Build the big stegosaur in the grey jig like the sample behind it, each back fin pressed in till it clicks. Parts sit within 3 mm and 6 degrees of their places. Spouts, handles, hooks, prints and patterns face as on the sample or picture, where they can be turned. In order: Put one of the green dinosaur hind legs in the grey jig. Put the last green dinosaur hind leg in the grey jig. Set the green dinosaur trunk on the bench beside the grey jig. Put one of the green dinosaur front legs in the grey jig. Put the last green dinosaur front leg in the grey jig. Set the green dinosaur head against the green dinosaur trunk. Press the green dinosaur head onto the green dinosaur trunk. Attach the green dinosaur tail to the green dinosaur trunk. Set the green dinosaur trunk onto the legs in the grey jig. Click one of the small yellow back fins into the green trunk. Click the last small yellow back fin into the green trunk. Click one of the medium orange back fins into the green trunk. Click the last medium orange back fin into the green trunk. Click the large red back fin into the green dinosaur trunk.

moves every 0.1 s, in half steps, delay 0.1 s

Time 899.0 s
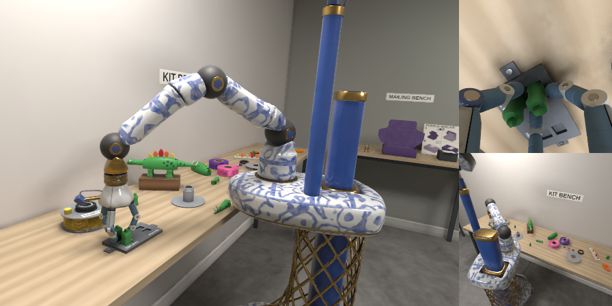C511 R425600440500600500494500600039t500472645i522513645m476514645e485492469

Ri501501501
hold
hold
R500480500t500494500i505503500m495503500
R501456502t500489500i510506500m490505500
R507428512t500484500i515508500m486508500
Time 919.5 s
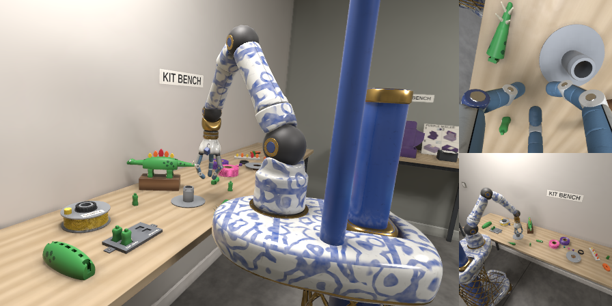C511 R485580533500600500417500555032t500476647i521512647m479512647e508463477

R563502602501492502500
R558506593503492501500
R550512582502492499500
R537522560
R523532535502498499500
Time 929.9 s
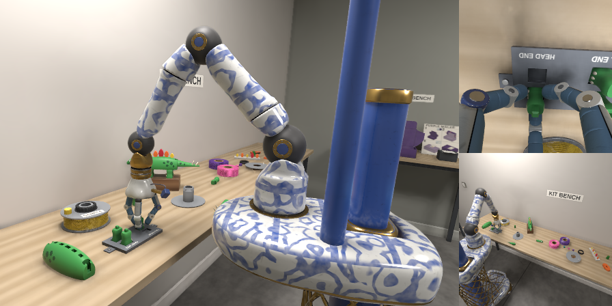C511 R436600459498600503419500441027t500478643i517510644m481511645e481470451

Rt500496503i507504502m496502502
hold
Ri502501501
hold
hold
R500480500t500501500i498499500m502499500
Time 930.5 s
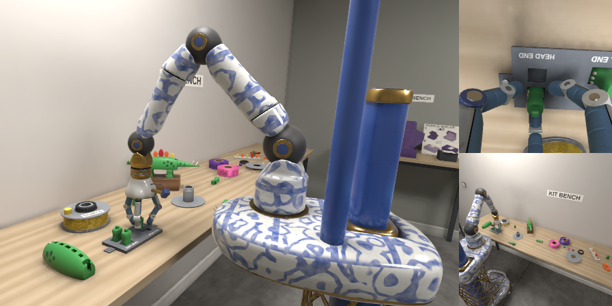C511 R436600459498600503419500441037t500474646i523514646m477513646e481470451

R501456502t500505499i494496498m507496498
R498430508t500501500i499499500m502499500
R492420518498498501500t500499500m499501500
R482436541i503502501
R472460564499496498500
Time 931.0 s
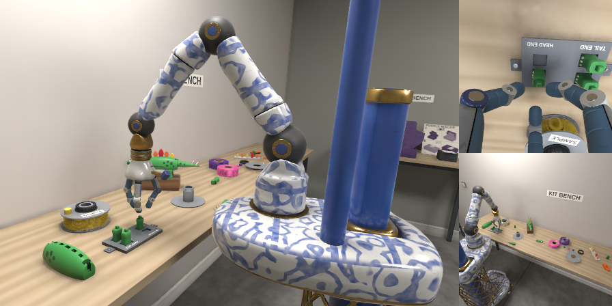C511 R435585462497600502420499441033t500475646i521512646m479512646e489463451

R460480590499494498500
R448490611499492498500
R445494622499492498500
R447494621499492498500
R450496614500492500500
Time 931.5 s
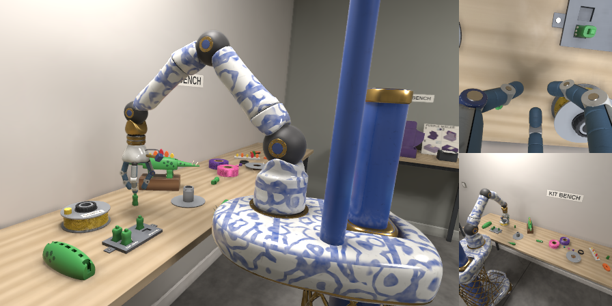C511 R423581489500600500423500436036t500474646i522513646m478513646e486469464

R456502604500494500500
R469520574501496502500
R482538541501496502500
R493542516
R498538504
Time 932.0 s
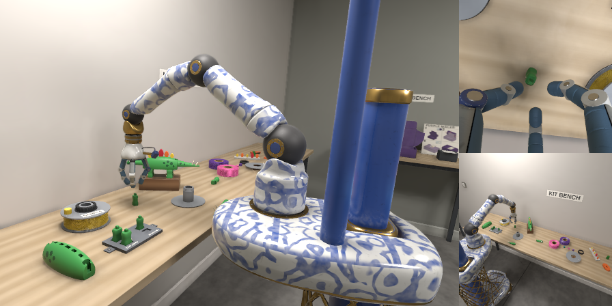C511 R415586509500600499427500432036t500474646i522513646m478513646e479485477

R500522500
hold
hold
R500500500
R500502500t500502500i499499500m502499500
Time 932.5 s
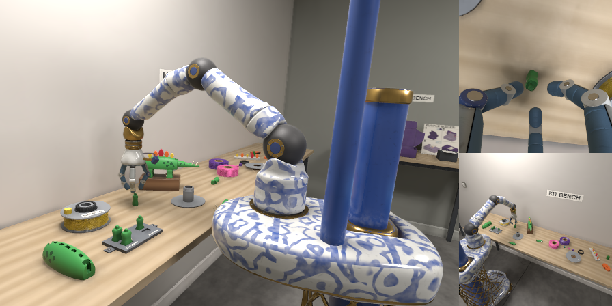C511 R415589509500600500427500432036t500474646i522513646m478513646e478487477

R502512503500498500500t500503499i496497499m504497499
R504524507500494500500t500501500i499499500m501499500
R504536507t500504499i495497498m505497498
R502540503t500509497i489494495m512494495
R500534500t500501500i499500500m501499500
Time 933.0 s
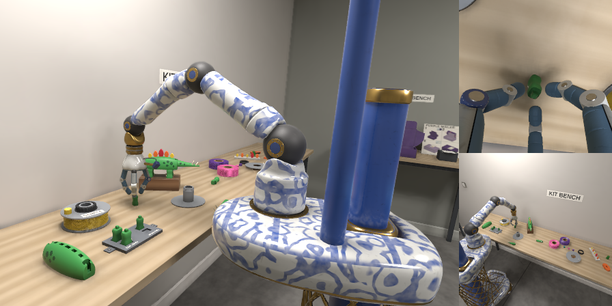C511 R416595510500600500428500430028t500477646i519511645m481511645e477489479

R500526500t500497501i504502502m496502502
R502514499t500494503i507505504m492505504
R500506500m495503502
Rt500499501i502501501
hold
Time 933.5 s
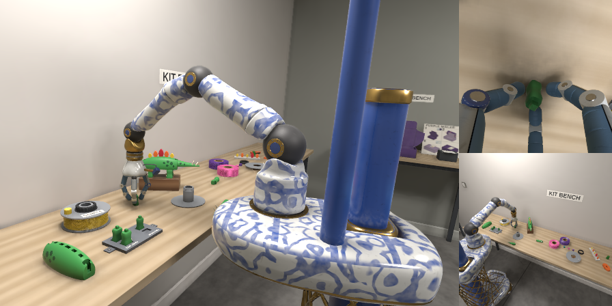C511 R415600510500600500428500430032t500476647i521512647m479512647e476492480

Rt500504500i497498500m503498500
Rt500506500i495497500m505497500
Rt500506500
Rt500506500i495497500m505497500
Rt500506500i495497500m505497500
Rt500506500i495497500m505497500
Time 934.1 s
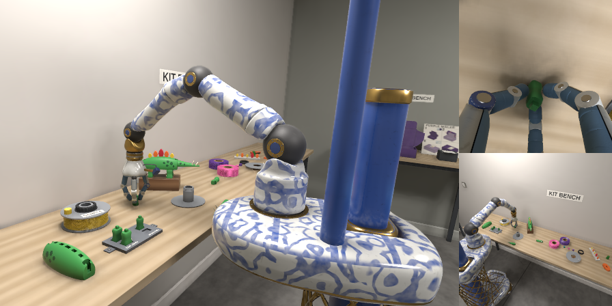C511 R415600510500600500428500430021t500482647i516509647m483509647e476492480

Rt500502499i498499499m502499499
Rt500507496i491495495m509495495
Rt500513493i484490490m516491490
Rt500517490i479488486m521488486
Rt500516491i480488487m520488487
hold
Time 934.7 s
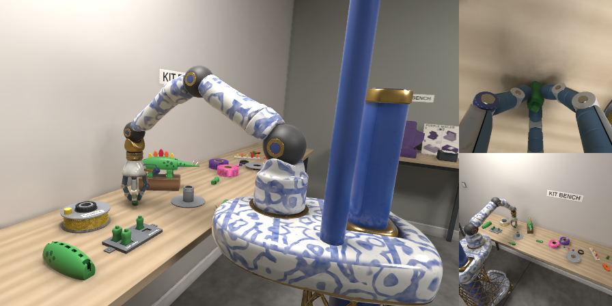C511 R415600510500600500428500430015t500486646i514508646m486508646e476492480

Rt500515492
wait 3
R500480500
R502456499
R503430494500504500500
R508414486500510500500
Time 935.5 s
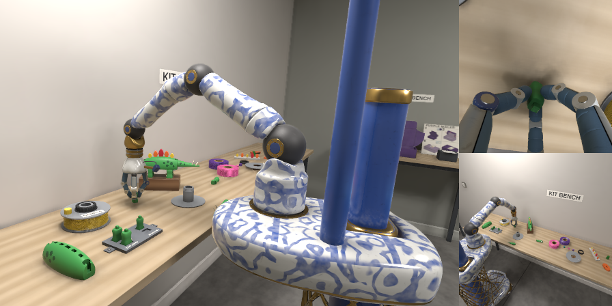C511 R415596510499600500428500430014t500486646i513508646m487508646e477490479

R514422471500518500500
R522444457500528500500
R530470436499542498500
R541488419499554498500
R548496403499564498500
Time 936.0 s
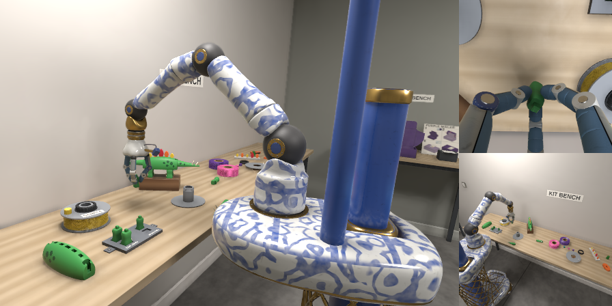C511 R420579500499600500415499448014t500486646i513508646m487508646e484475470

R551498397499570498500
R552500394500572500500
R552500394500570500500
R550500399497566499500
R547506409497562499500
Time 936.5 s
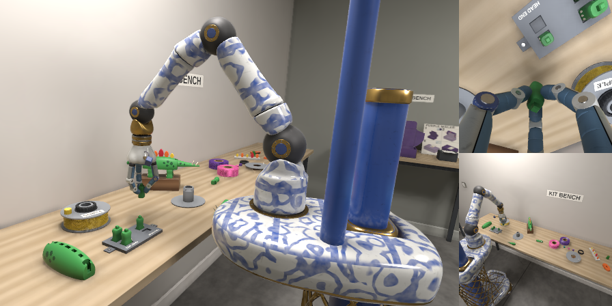C511 R435579470499600501401498514014t500486646i513508646m487508646e492461449

R534524432499548498500
R524542454499532498500
R511554475499516498500
R504556491500506500500
R502548499500502500500
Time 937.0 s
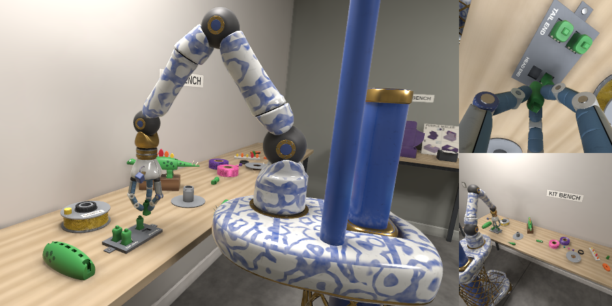C511 R441587456499600501410499544014t500486646i513508646m487508646e491461443

R503538501
R500520500
R500506500
hold
hold
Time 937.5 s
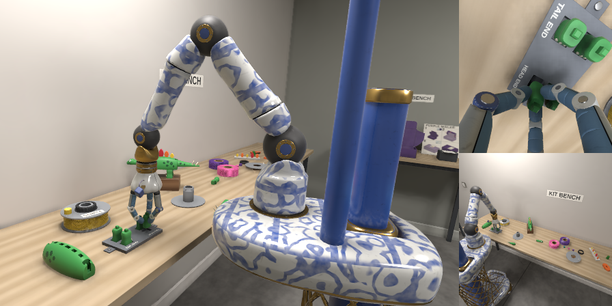C511 R442595456499600501411499545014t500486646i513508646m487508646e485465444

R500500500
R499504498498500501500
R499506498
R499508498
R500510500
R500510500
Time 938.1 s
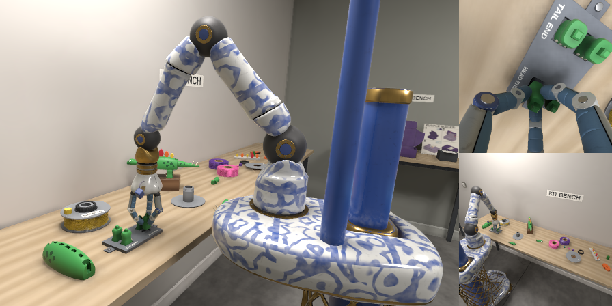C511 R441597456499600500411499545014t500486646i513508646m487508646e484466444

R500508500
R500508500
R500510500
R501510502
R501508502
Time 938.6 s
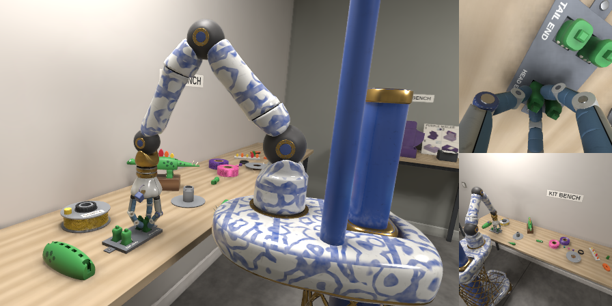C511 R441599456499600500411499545014t500486646i513508646m487508646e482467445

hold
hold
Rt500495498i504502499m496502499
hold
Rt500495498i504503499m496503499
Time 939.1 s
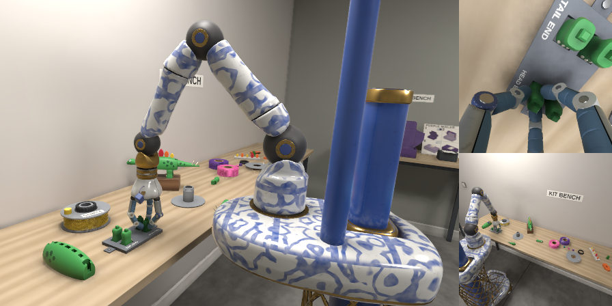C511 R441600456499600500411499545017t500484645i515508646m485508645e482468445

Rt500493499i504503499m496503499
Rt500493502i506504501m494504501
Ri504502502m496502502
hold
Rt500500501
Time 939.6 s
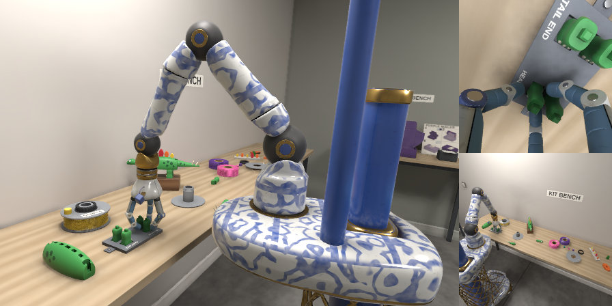C511 R441600456499600500411499545034t500475646i521513647m479512647e482468445

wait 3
R500480500t500497500i503501500m497501500
R500458500t500492500i506503500m494504500
R503434510t500493500
R507418524
R514414548m498501500
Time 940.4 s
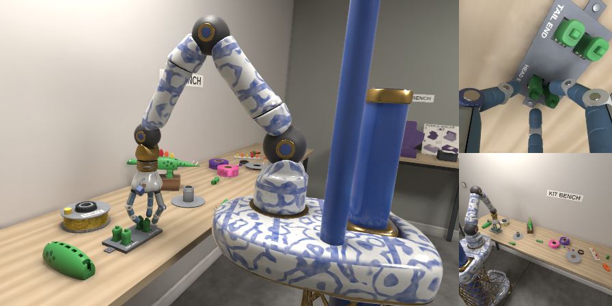C511 R442592457499600500411499545044t500469646i526515647m474515647e487463444

R520422571500498500500i501501500
R527432591
R529440603502498499500
R532446611
R534452614502498499500
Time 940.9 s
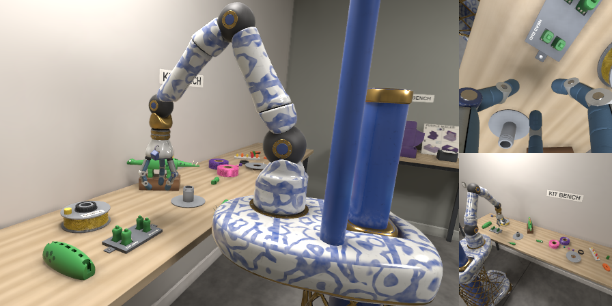C511 R449571479498600500410498544048t500468646i528516647m473516647e504455451

R535460616502498499500
R536466618
R535472621502498499500
R535478621
R536488622504498500500
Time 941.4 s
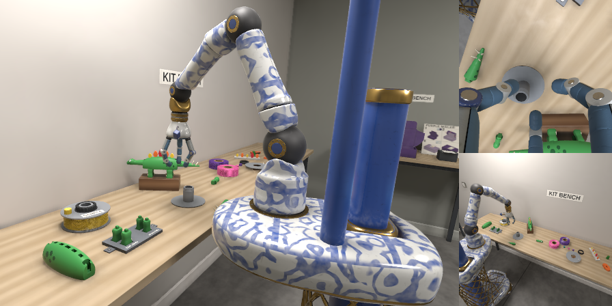C511 R458561511499600501409498542048t500468646i528516647m473516647e506457461

R537496624
R536500622
R536502622503498501500
R537502624
R537500624503498501500
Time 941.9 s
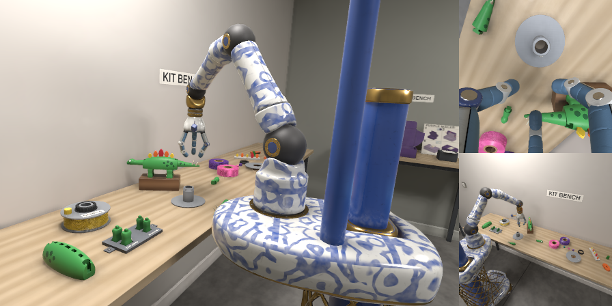C511 R468560544499600502409498540048t500468646i528516647m473516647e504466479

R537500624504498500500
R536504622
R533512617503498501500
R531524609
R526544589504498502500
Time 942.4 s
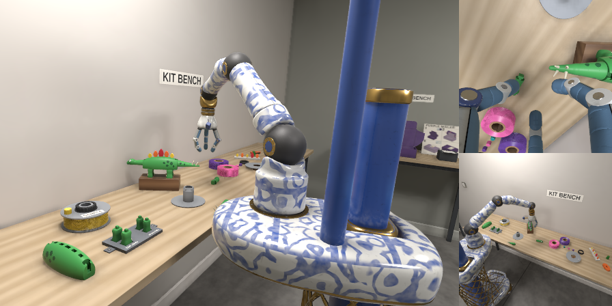C511 R478560573499600503408498539048t500468646i528516647m473516647e505481497

R518562568
R512572544
R504574528
R502570515
R501564509
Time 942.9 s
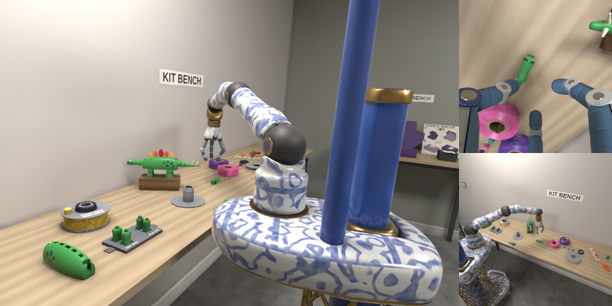C511 R483576590498600504408497538048t500468646i528516647m473516647e507502510

R500560504502500499500
R499556503
R500548500
R500538500
R500522500
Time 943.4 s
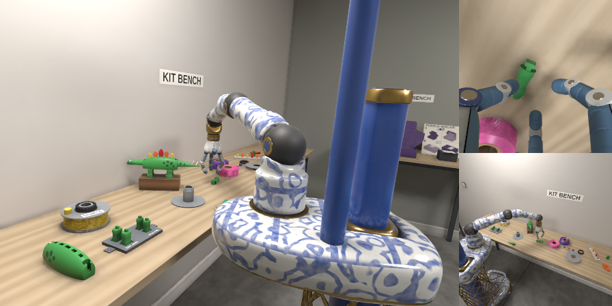C511 R483593591499600505408497538048t500468646i528516647m473516647e507511513

hold
hold
hold
Rt500488500i496497501m504497501
hold
Rt500489500i496497501m504497501
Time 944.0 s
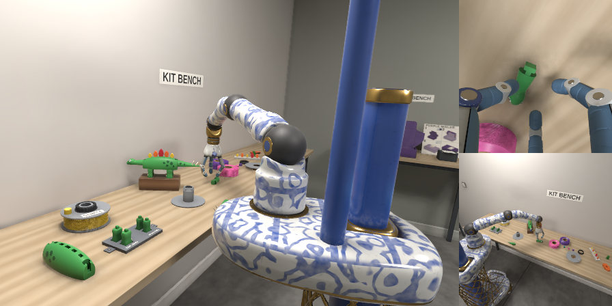C511 R483595591498600505408497538049t500463647i526515647m474515647e506512513

Rt500495500i494497500m506497500
Ri494497499m506497499
Ri493496499m507496499
Ri494497499m506497499
hold
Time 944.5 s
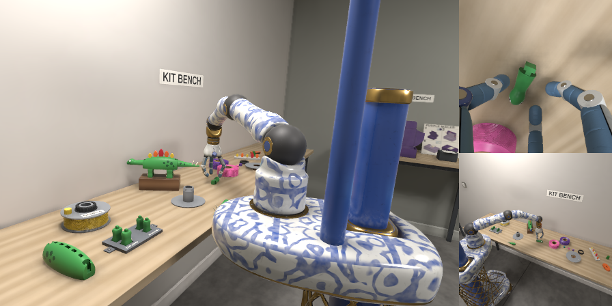C511 R483595591498600505408497538042t500455647i518511647m482510647e506512513

hold
Ri499499500
hold
hold
R502512499
R503522498500502500500
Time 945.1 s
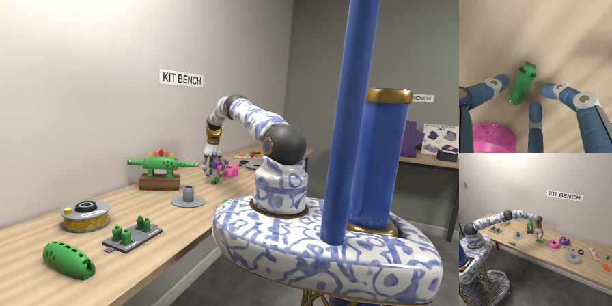C511 R483596591498600505408497538037t500455647i515509647m485509647e507512513

R503528498
R502530499
R500526500
R500518500
R502510499
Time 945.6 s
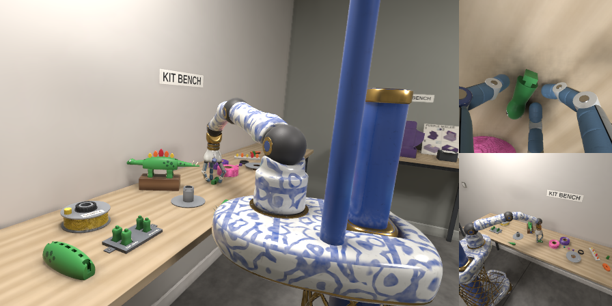C511 R484602591498600505408497539037t500455647i515509647m485509647e506515514

hold
R500500500
hold
Rt500503500i497499500m502498500
Rt500505500i495497500m504497500
hold
Rt500505500i495497500m504498500
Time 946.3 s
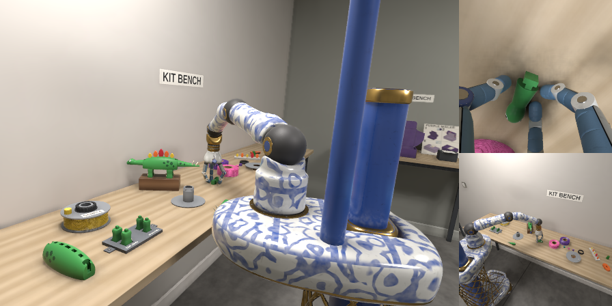C511 R484603591498600505408497539030t500459647i512507647m488507647e506516514

Rt500505500i495497500m505498500
Rt500505500i495497500m505498500
Rt500505500i495497500m505497500
Rt500505500i496498499m505497500
Rt500506499i491495495m507495496
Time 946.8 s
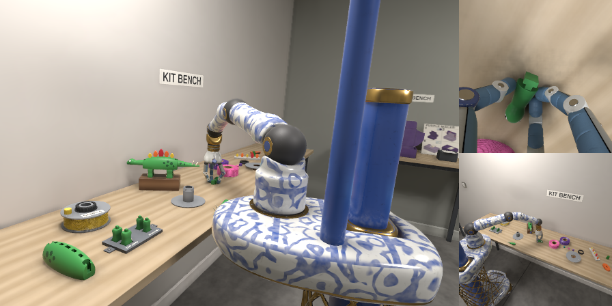C511 R484603591498600505408497539019t500465647i507504648m493504647e506516514

Rt500519493i476486481m522487482
Rt500531485i465480464m534481465
Rt500535482i463479459m536480461
Rt500535483i465479461m534480464
Rm534480464
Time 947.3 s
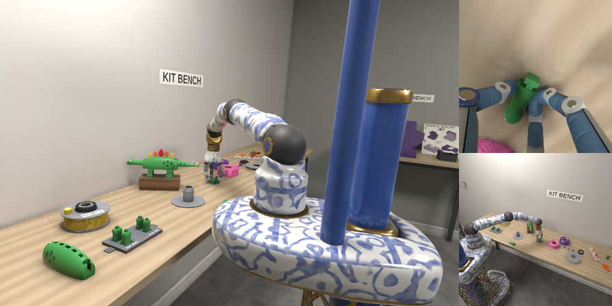C511 R484603591498600505408497539011t500468646i503503645m496502645e506516514

hold
hold
hold
hold
R500478500
R499454498
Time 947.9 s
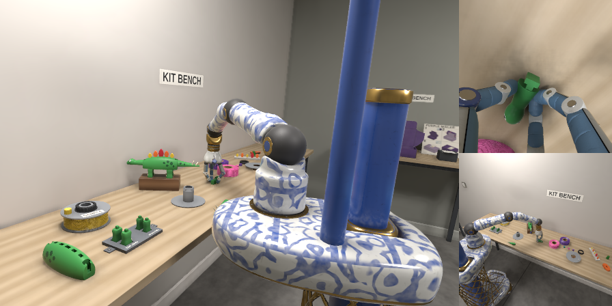C511 R484603591498600505408497539011t500468646i503503645m496502645e506515514

R499426494500502500500
R498406489500504500500
R499394478500506500500
R498396460498510501500e492412458
R494410437498514501500
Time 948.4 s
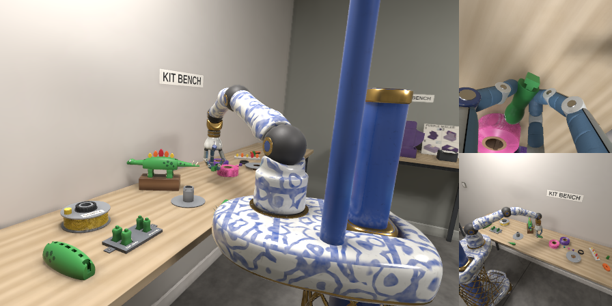C511 R483580587498600505409496542011t500468646i503503645m496502645e506496507

R491428413497520499500
R489456389497526499500
R490482374497530499500
R488494366497532499500
R487498365496532500500
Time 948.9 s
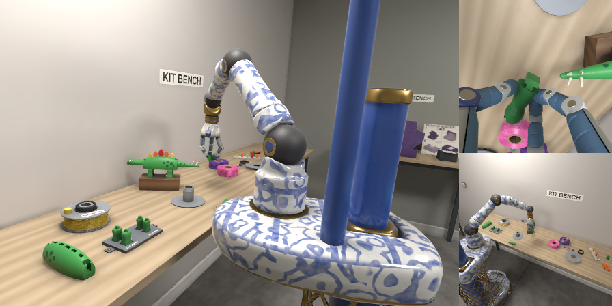C511 R481568564498600505419496559011t500468646i503503645m496502645e504474489

R484500364496532500500
R484500364496532500500
R480500366496532500500
R479500367497534499500
R474500367497534499500
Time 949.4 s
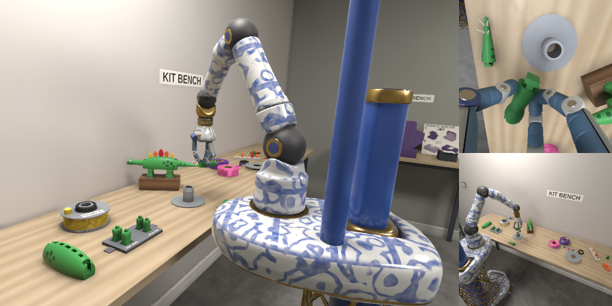C511 R476567525498600504442496581011t500468646i503503645m496502645e507456462

R470500367496534500500
R468500368495532499500
R465502370495532499500
R462502370497534499500
R462502370497534499500
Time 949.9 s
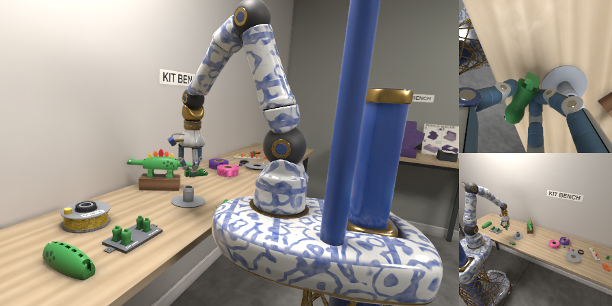C511 R467568490499600502469498595011t500468646i503503645m496502645e513451446

R460504371497534499500
R457506373496534500500
R450510374497534502500
R449514375498532501500
R447516376497532499500
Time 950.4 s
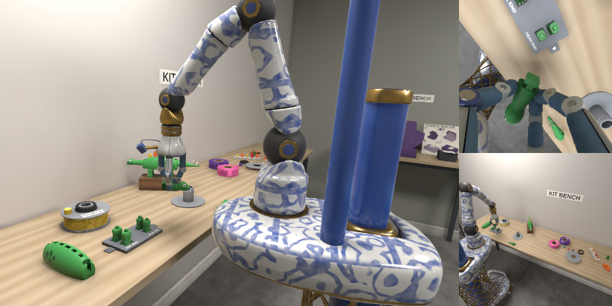C511 R457569459500600501497499600011t500468646i503503645m496502645e512451439

R443518378496534500500
R442522379496534500500
R441526382498534501500
R439526383498532501500
R441528386498532501500
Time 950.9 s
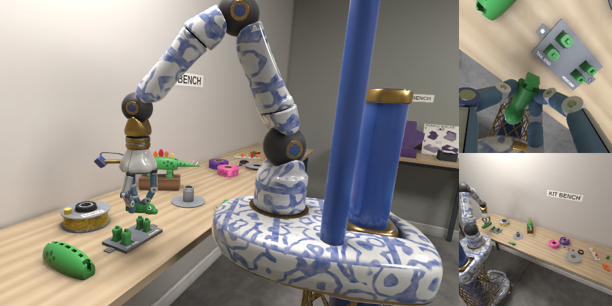C511 R441575424501600500530500595011t500468646i503503645m496502645e498458423

R448532398497528499500
R455536413497524502500
R469542442497516502500
R484546468498508501500
R491544489498504501500
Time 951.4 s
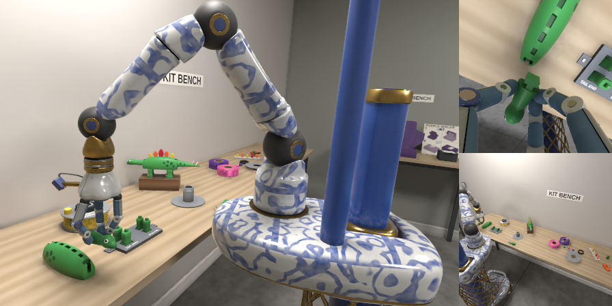C511 R430583403501600499549501587011t500468646i503503645m496502645e489466413

R496538498
R498524501
hold
R500500500
hold
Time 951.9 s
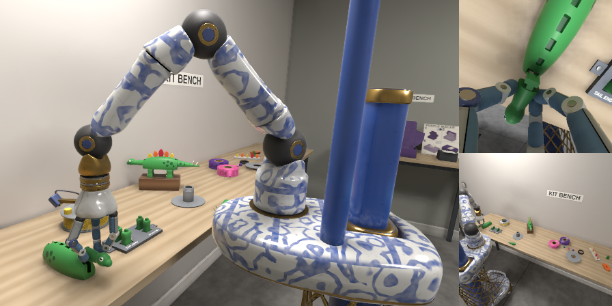C511 R429591401501600498551501586011t500468646i503503645m496502645e485471411

hold
R500502500501504502500
R501506497502506503500
R501510497501506502500
R500512500
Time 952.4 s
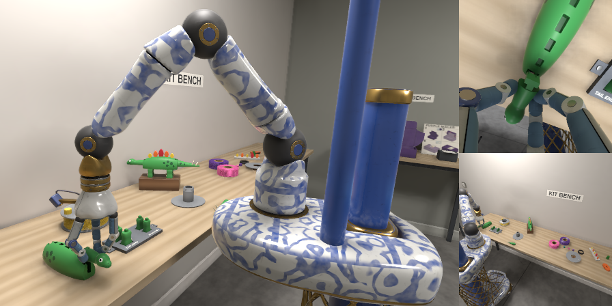C511 R429592401499600499553502585011t500468646i503503645m496502645e485471410

R498512501499502498500
R500510500
R500510500498500497500
R498510501
R498508501498500497500
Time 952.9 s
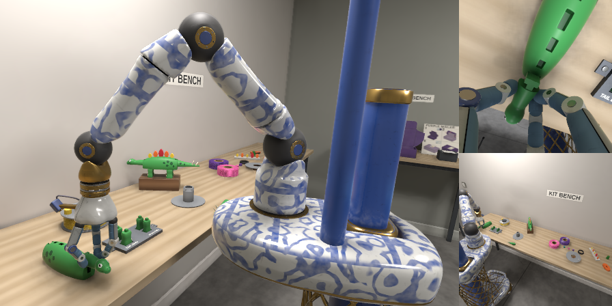C511 R429595401501600497554501584011t500468646i503503645m496502645e482473410

R500510500498500497500
R500512500497500495500
R500512500
R501514502
R500500500500500500500
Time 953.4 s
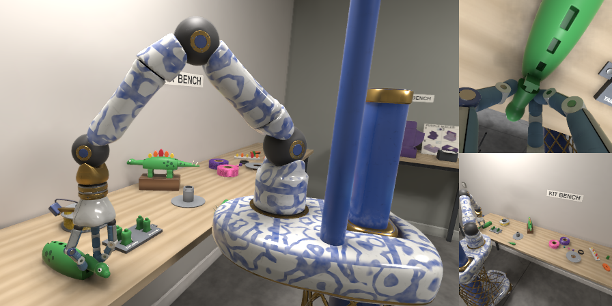C511 R428596401503600496554502584012t500468646i503503645m496502645e480474411

hold
hold
hold
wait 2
R501498502501500497500t500530487i467480466m532481468
Rt500489500i497498496m500500498
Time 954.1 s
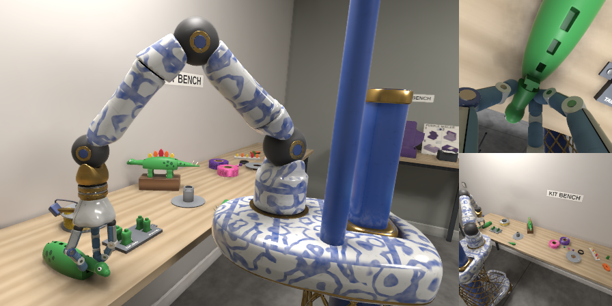C511 R428596401504600496554502584011t500468646i503503645m496502645e481474411

Rt500477499i509504501m492504502
R500500500t500477498
Rt500483498
Rt500502501
Rt500510502
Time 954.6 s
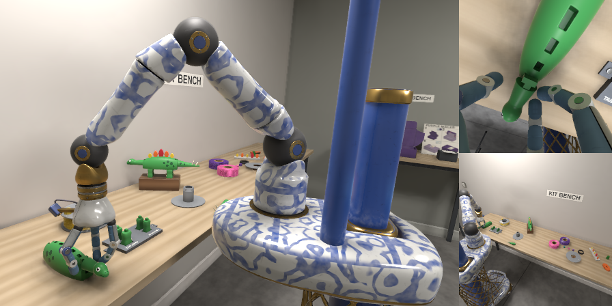C511 R428596401505600496554501584038t500444644i511506646m489506646e480475411

Rt500512502
Rt500507501
hold
hold
hold
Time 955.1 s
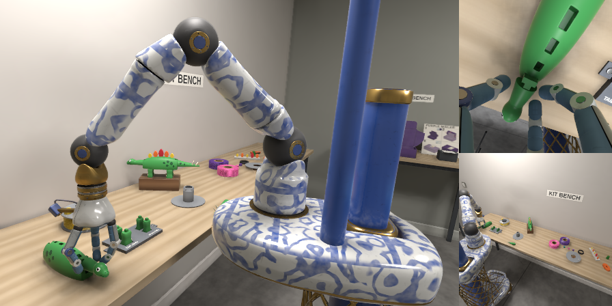C511 R428596401505600496554501584031t500457646i512507646m489506647e480475411

R500496500t500513500i514508500m486509500
R500492500
R500480500m487508500
R500470500500498500500t500505500i506504500
R502468499500494500500
R501472497501486502500
